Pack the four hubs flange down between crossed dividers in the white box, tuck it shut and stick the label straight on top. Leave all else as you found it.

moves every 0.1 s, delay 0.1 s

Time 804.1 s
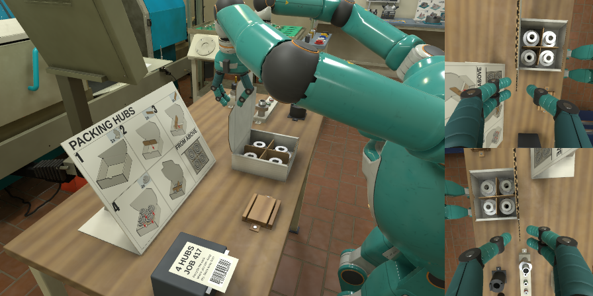C531 R530579492494598484408501539025t500479645i512520646m488520646e604530524 L507579438506599516593500462024t500521645i512480647m488480646e527533360

R500520502e501504503 L498520502
R500519500 L500520500
R500518500 L501519499
R500512500 L500512500
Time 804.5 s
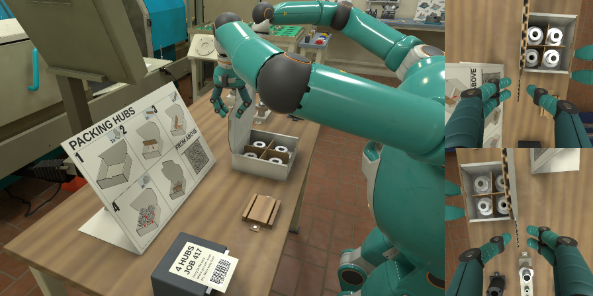C531 R530588492493598484408500540025t500479645i512520646m488520646e605532525 L507588439506599516593500463024t500521645i512480647m488480646e526537359

hold
hold
Rt500504500i500496500m500496500 Lt500496500i500504500m500504500
Rt500505500i500495500 Lt500495500i500505500
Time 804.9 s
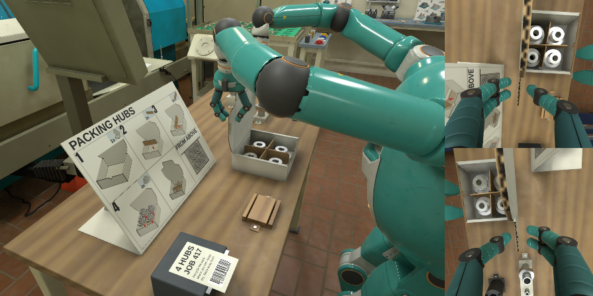C531 R530589492493598484408500540024t500479645i512520647m488520646e605533525 L507589439506599516593500463023t500521645i512480647m488480646e526538359

Rt500505500m500495500 Lt500495500i500505500m500505500
Rt500505500i500495500m500495500 Lt500495500i500505500m500505500
Rt500505500i500495500m500495500 Lt500495500i500505500m500505500
Rt500505500i500495500m500495500 Lt500495500i500505500m500505500
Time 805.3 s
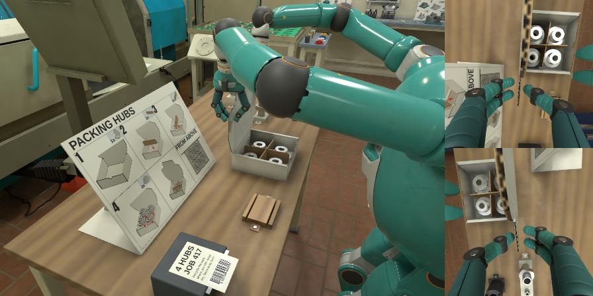C531 R530589492493598484408500540011t500486645i512514647m488514646e605533525 L507589439506599516593500463010t500514645i512486647m488486646e526538359

Rt500505500i500495500m500495500 Lt500495500i500505500m500505500
Rt500505500i500495500m500495500 Lt500495500i500505500m500505500
Rt500505500i500495500m500495500 Lt500495500i500506500m500505500
Rt500499500i500495500m500495500 Lt500496500i500501500m500505500
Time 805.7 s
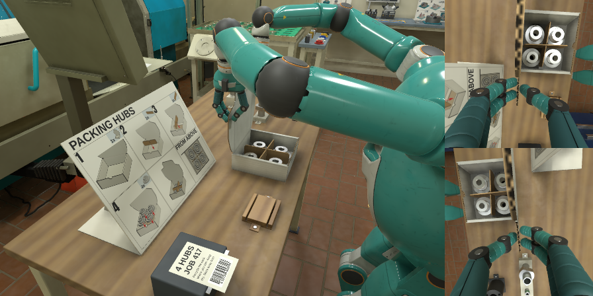C531 R530589492493598484408500540001t500491646i512508647m488509647e605533525 L507589439506599516593500463001t500509646i512491647m488491647e526538359

Rt500504498i500498499m500497499 Lt500496498i500504498m500503498
Rt500512494i500492496m500492496 Lt500488494i500510495m500509496
Rt500521489i500488493m500488493 Lt500481489i500516492m500514492
Rt500522488i500486492m500486492 Lt500480488i500517492m500515492
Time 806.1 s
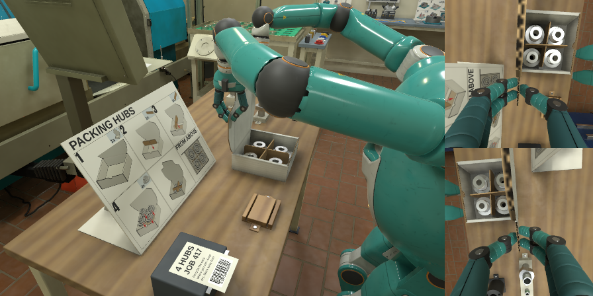C531 R530589492493598484408500540000t500492645i512507646m488507646e605533525 L507589439506599516593500463000t500507645i512492646m488492646e526538359

Ri500486493m500485493 Lm500516493
Rt500520489 Lt500481489
Li500517492
Lm500516492
hold
R500500500500502500500 L500499499501498500500
R503500499500510500500 L503499499501490500500
R505499498500519500500 L505499498500481500500
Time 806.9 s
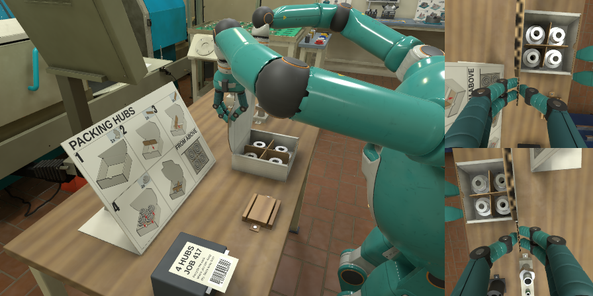C531 R530589492492598484411500546000t500493645i512506646m488507646e606532526 L507589439505598517595501469000t500507645i512493646m488492646e526538358

R506499496500525500500 L508499499500476499500
R507500495500528499500 L509500499500472499500
R506500494500529499500m500483491 L509500500500471500500e503488496
R505499493500529500500e505488498 L509500502500471500500i500515493m500518491
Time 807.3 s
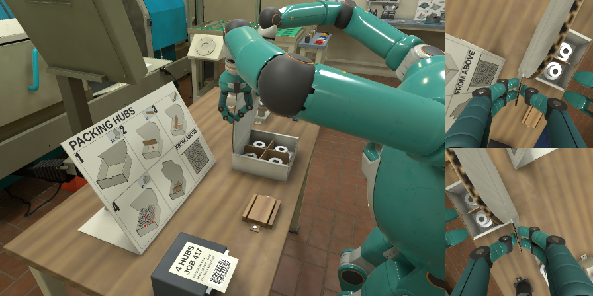C531 R533589491487599490437500578000t500493645i512505645m488509647e609530526 L510589438498598517600501509000t500506645i512494646m488491647e526534355

R504499491499529500500i500489495m500481491 L509499503500471499500
R503499490499529500500 L509499504501471499500
R502499490499529500500 L509500505501471500500
R501499490499529500500 L509500506501471500500
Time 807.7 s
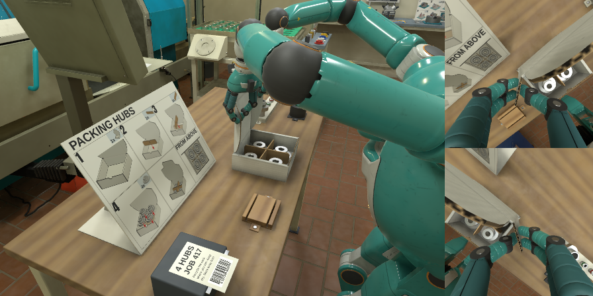C531 R534589488484599496477500597000t500493645i512506646m488509647e610526525 L513589439491598515586500552000t500506645i512493646m488491646e528530356

R500499490500529500500 L509500507500471499500
R499500489500530500500t500519490i500487494 L508500508500470499500
R498500489500529500500e492490489 L506500509500471500500
R497500490500529500500e490488486 L506500509501471500500
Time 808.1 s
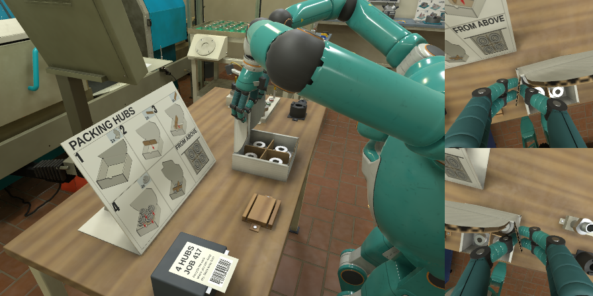C531 R534589484484599504521499598000t500493645i512506646m488509647e607522521 L516589441485598509554500584000t500506645i512492647m488491646e529527362

R495500491499529500500 L505500509501471500500
R495500491499529500500 L504500510500472499500
R495500493500527501500 L504500510500474499500
R495500494500522500500 L503500509500478500500
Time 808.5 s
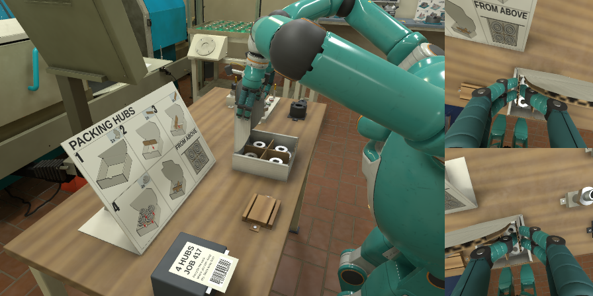C531 R533589481487599510561500580000t500493645i512507646m488509646e602519516 L517589445483599502514500599000t500506645i512492647m488492646e532525369

R496500496500513500500 L502500506501488500500
R498500498500504500500t500514493i500489495m500486494 Lt500486493i500513494m500513495
R500500501500494500500t500505498i500496498m500495498 L502500500500506500500t500495498i500505498m500504498e501497498
R501500503500488500500t500499500i500501500m500501500 L501500499500512500500t500501500i500499500m500499500
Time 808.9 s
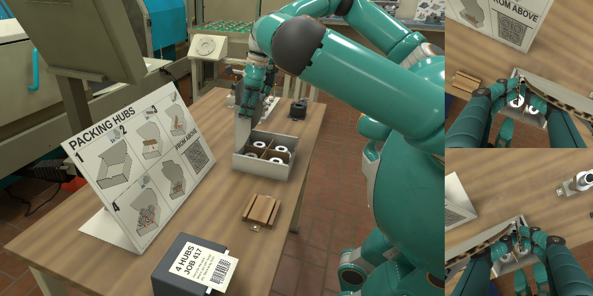C531 R532589480488599512567499574000t500493645i512507646m488508647e601519515 L517589445482598501506500600000t500507645i512492647m488491646e532524370

R502500503500486501500t500498500i500502500m500502500 L501500498500514500500t500502500i500498500m500498500
R502498502500487500500t500497500i500503500m500503500 L501498498500514500500t500503500i500497500m500497500
R501487502500492500500t500496500i500503500m500503500 L500487498500509500500t500504500i500497500m500497500
R500474501t500488500i500512499m500510499 L500475500t500512500i500490499m500490499
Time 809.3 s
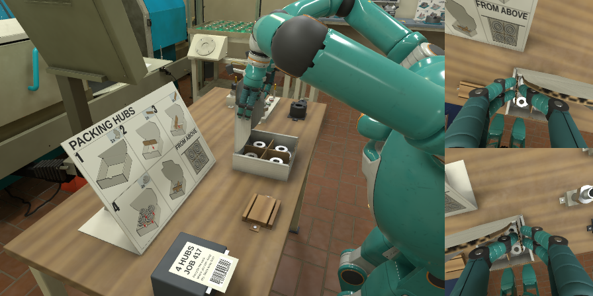C531 R533587481486599510553500585006t500490645i512511647m488514648e603519517 L517587444483598504523500597006t500510645i512487648m488486647e532524367

R500468500i500510500m500510499 L501469501i500490499m500490499
R501472499m500509498 L501472500t500509500i500494499m500491498
R500484500i500503500m500502499 L500483499m500498500
Rm500498500 Lm500502500
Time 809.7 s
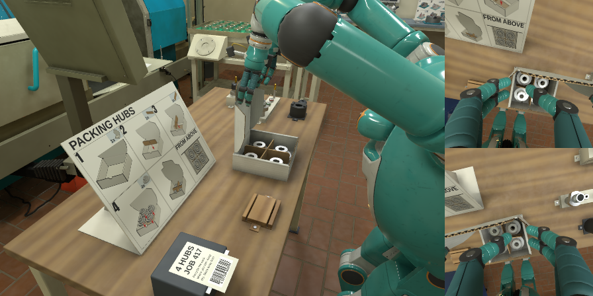C531 R533575481485598509553500585026t500479645i512520647m488523646e605515516 L518575444483598505524500597026t500521645i512479646m488476646e534519367

Rt500499500 Lm500503501
hold
R501498500499501499500t500497500i500502500m500501500 L500499498501499499500t500506500i500495500m500496500
R503492500494507497500e503497500 L500494488504495494500t500508500i500493500m500493500
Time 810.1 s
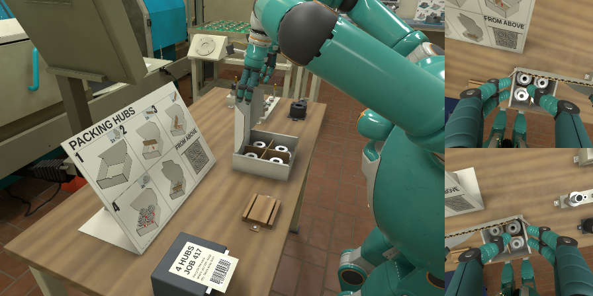C531 R533575481486599509553500585026t500478645i512521646m488521646e605515516 L518575444483598505523499597027t500523645i512478646m488478647e534519367

R504484499488515495500i500502500e502496499 L497491475508490489500m500494500
R506478497485519492500 L489500465512486485500
R508476496483521490500 L480515461514483482500
R506478497481522489500 L473529468514482481500
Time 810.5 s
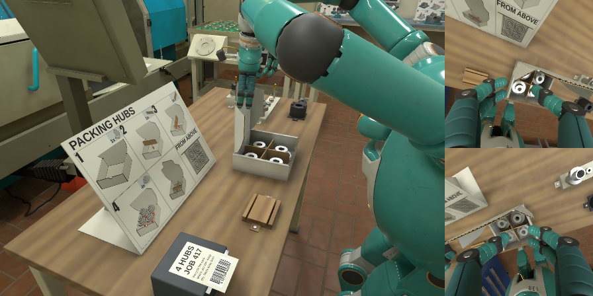C531 R536566480497599490575509566030t500476645i512523646m488523646e606514516 L513576430502598520501480598039t500529645i512473646m488472647e530525347

R502481499480522489500 L470537480514482483500e493531465
R497486501479523489500 L472541488515482483500
R493491503479523489500 L478537494515482484500
R489497504478523490500 L487526499514483487500
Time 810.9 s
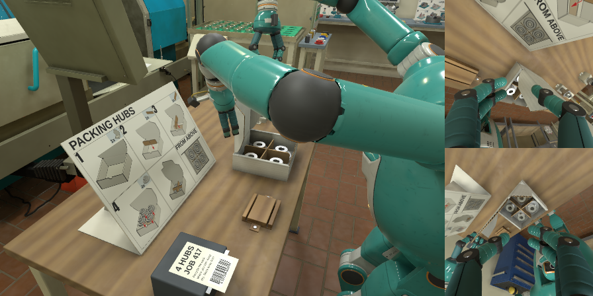C531 R535559479503591459594511532030t500476645i512523646m488523646e605518518 L502593425518588544467464587040t500529645i512472646m488472647e527540333

R486501505479523492500 L495514503512485491500
R486505506480523494500 L499506503507491495500
R486508506480523496500
R487509505481523498500e516513517
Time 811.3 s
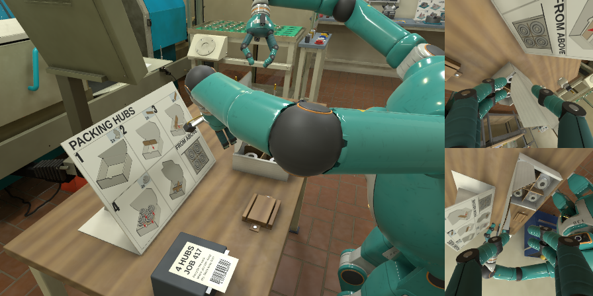C531 R529561480492574433600505494030t500476645i512523646m488523646e608526524 L501596426518581556451458577040t500529645i512472646m488472647e527544329

R489509503483522499500
R492508499485520500500
R495507498488518501500
R498503499493511501500
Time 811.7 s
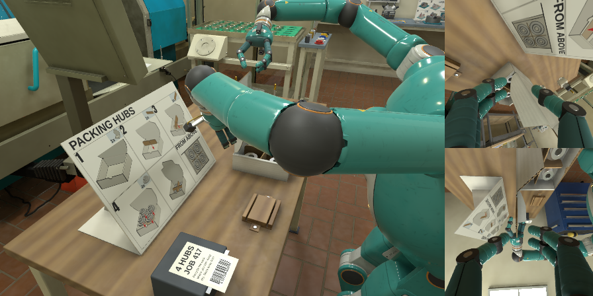C531 R524564480470558424593500463030t500476645i512523646m488523646e617531531 L501596426518581556452458577040t500529645i512472646m488472647e527544329

R500501500
L500500500
hold
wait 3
R498507492
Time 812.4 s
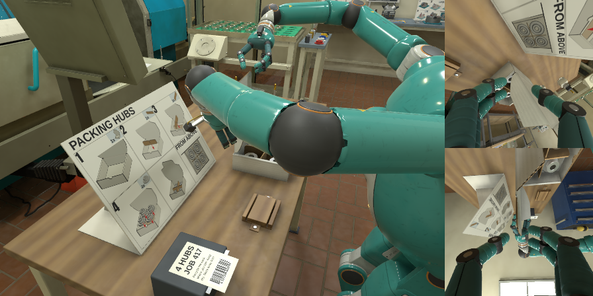C531 R524564480467556424592499460030t500476645i512523646m488523646e618531532 L501596426518581556452458577040t500529645i512472646m488472647e527544329

R497513484500500499500
R496514483
R495511485
R495511486
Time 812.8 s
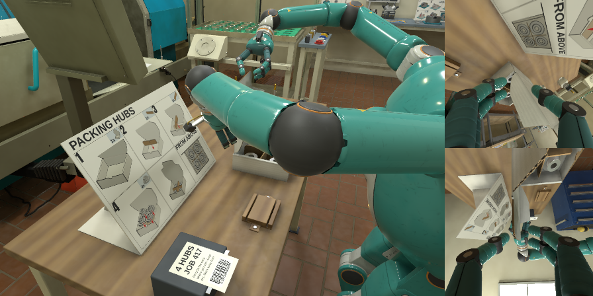C531 R523569474468556424592499460030t500476645i512523646m488523646e615532531 L501596426518581556452458577040t500529645i512472646m488472647e527544329

R495510487
R496506493
hold
R500500500
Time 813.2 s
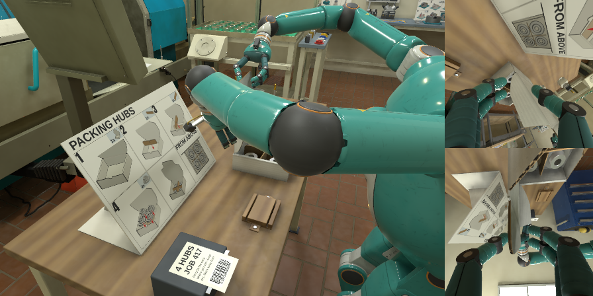C531 R521572470468556424592499460030t500476645i512523646m488523646e613533530 L501596426518581556452458577040t500529645i512472646m488472647e527544329

Rt500504500i500496500m500497500
Rt500505500i500495500m500496500
Rm500496500
Rt500505500i500495500m500496500
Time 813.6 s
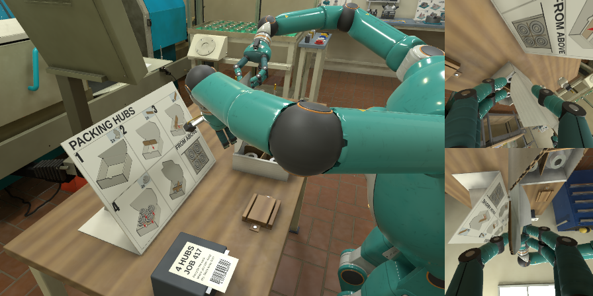C531 R521572470468556424592499460022t500480645i512519646m488519646e613533530 L501596426518581556452458577040t500529645i512472646m488472647e527544329

Rt500505500i500495500m500496500
Ri500495500m500496500
Rt500505500i500495500m500496500
Rt500504500i500495500m500496500
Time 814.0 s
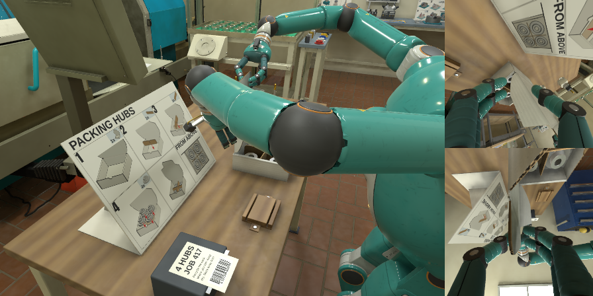C531 R521572470468556424592499460012t500485645i512513647m488515646e613533530 L501596426518581556452458577040t500529645i512472646m488472647e527544329

Rt500505500i500495500m500496500
Rt500505500i500495500m500496500
Rt500505500i500495500m500496500
Rt500505500i500495500m500496500
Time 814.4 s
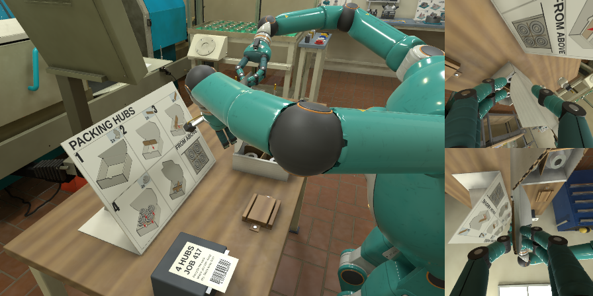C531 R521572470467556424592499460002t500491646i512509647m488511646e613533530 L501596426518581556452458577040t500529645i512472646m488472647e527544329

Rt500499500i500500499m500496500
Ri500500499m500495500
Rt500507497i500494498m500497499
Rt500514494i500489496m500494497
Rt500519491i500486495m500491495
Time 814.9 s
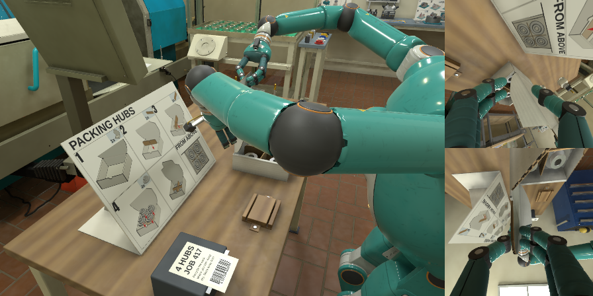C531 R521572470467556424592499460000t500491646i512507647m488508647e613533530 L501596426518581556452458577040t500529645i512472646m488472647e527544329

Ri500487494m500490495
Rt500516492m500489495
Ri500486494
hold
R501500500501500501500t500519490i500484492m500487493
R503500498504500509500t500526484i500478488m500481490
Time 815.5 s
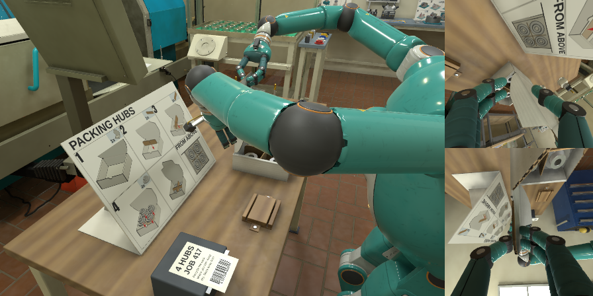C531 R521572470468556424592499460000t500493645i512507647m488508646e613533530 L501596426518581556452458577040t500529645i512472646m488472647e527544329

R507500497508500519500t500527483i500477487m500480489
R509501497510500524500
R509503496511500526500m500481490
R509505496511500526500
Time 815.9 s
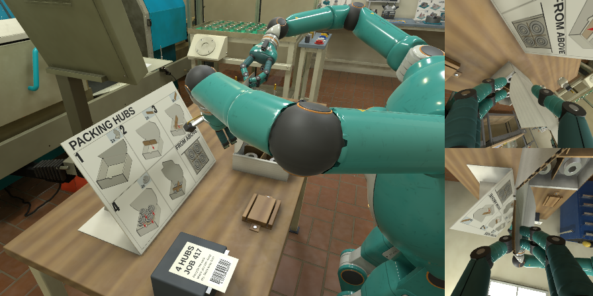C531 R524573469452554431588530462000t500493645i512507647m488506645e624533534 L501596426518581556452458577040t500529645i512472646m488472647e527544329

R509506497512500527500
R507509497512500527500i500475487m500484492
R506511498512500526500
R506512498511500526500
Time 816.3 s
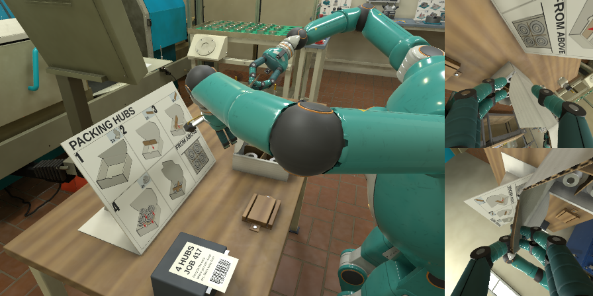C531 R527574467432541439567568471000t500493645i512508647m488505645e632535537 L501596426518581556452458577040t500529645i512472646m488472647e527544329

R505513498511500526500
R505514498512500526500
R503515498512500526500
R501515499512501526500
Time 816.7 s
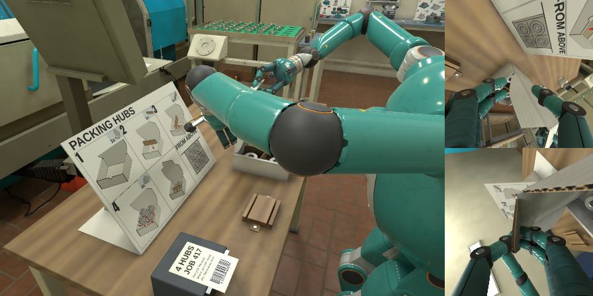C531 R529577466419520445533593485000t500493645i512507646m488506645e633539539 L501596426518581556452458577040t500529645i512472646m488472647e527544329

R501516500512501525500
R499516500512500525500
R498516501512500526500
R497516501512500526500
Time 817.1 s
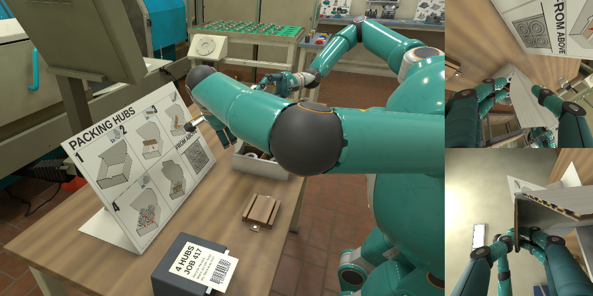C531 R530581466416496446494600502000t500493645i512506646m488506646e628549539 L501596426518581556452458577040t500529645i512472646m488472647e527544329

R495516502512501525500
R495514502511501523500e481523496
R495513502509500520500
R496510502506500512500
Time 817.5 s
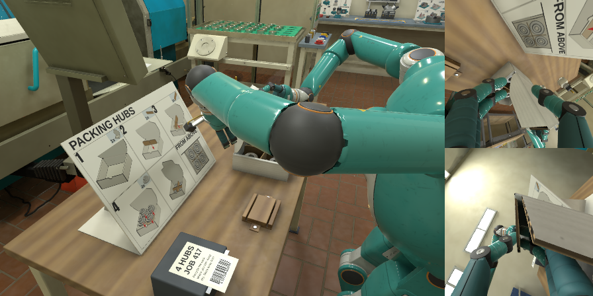C531 R529585467422474444457589518000t500493645i512506647m488506646e621559538 L501596426518581556452458577040t500529645i512472646m488472647e527545329

R498506501502501502500t500521488i500482490m500487493
R501502501497501490500t500507497i500494497m500495498
R503498501493500481500t500499500i500501500m500501500
R504495501490500477500t500498500i500502500m500501500
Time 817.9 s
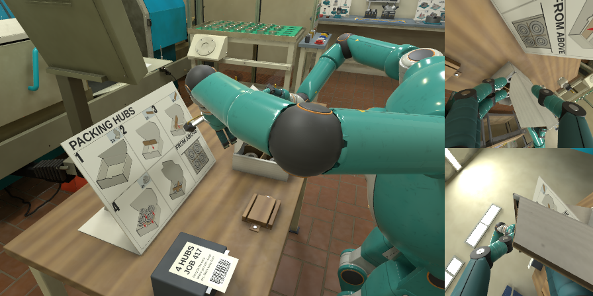C531 R529585467421475444459590517000t500491646i512506647m488507646e624557539 L501596426518581556452458577040t500529645i512472646m488472647e527545329

R505494502489501474500t500498500i500503500m500503500e519475503
R508491505489500472500t500498499i500505500m500504500e524470502
R510487507488500471500t500490499i500513500m500512500
R510486508487500471500t500486498i500514500m500513500
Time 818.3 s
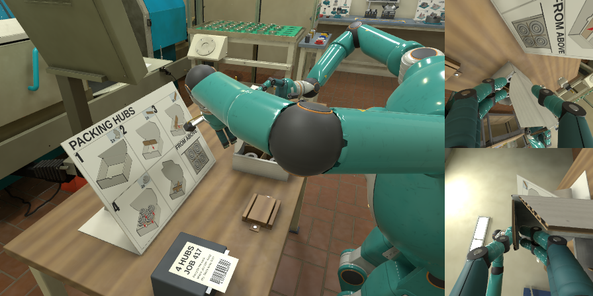C531 R532582468416499446498600501007t500486646i512510647m488511646e634545540 L501596426518581556452458577040t500529645i512472646m488472647e527544329

R510485508488500473500t500486498
R512488509492500482500t500495500 L500500500
R513492509497499492500t500501501i500502500
R513495510499499496500
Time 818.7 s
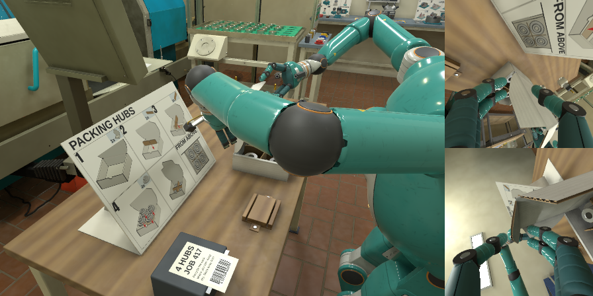C531 R537577472418518445530594486032t500473645i512523647m488522646e646540540 L501596426518581556452458577040t500529645i512472646m488472647e527544329

R513495510499500496500
R513495509499500497500
R512495509498500497500
R507497505
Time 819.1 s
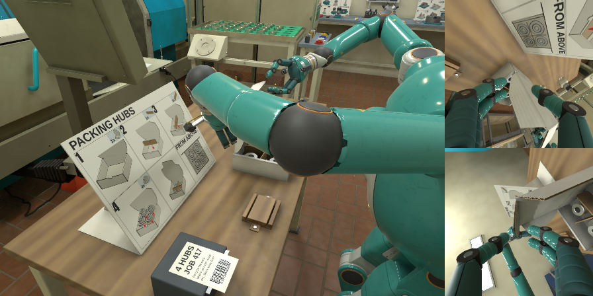C531 R544574477419522445535592485030t500476646i512523647m488523646e655538539 L501596426518581556452458577040t500529645i512472646m488472647e527544329

R502499501e501492497
Re498492498
hold
Re498494498
